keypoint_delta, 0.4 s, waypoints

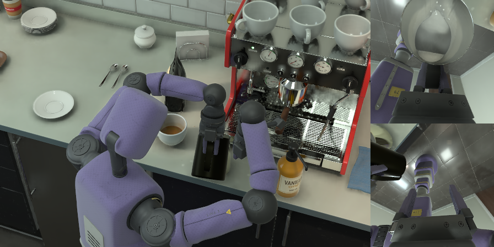R 151 1208 1064, 0 100 0, 65 0 -76, 68. L 62 1307 1203, -5 97 -23, 98 0 -19, 20. Camera 1521, -1 71 71, 100 1 0

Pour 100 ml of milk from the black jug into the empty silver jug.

R500500500500500500500500500 L500498500480501504520501497
